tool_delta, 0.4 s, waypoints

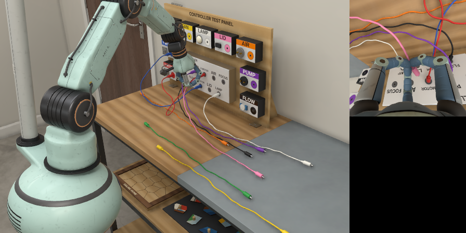R 24 693 1617, 25 96 11, 14 -15 98, 0, tips 0 0 131, 8 7 131, -9 5 131. Base. Camera 828, -3 45 89, 100 7 0

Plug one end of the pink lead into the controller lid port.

R503511569504488530506t500514489i483488484m518490484 B500500500
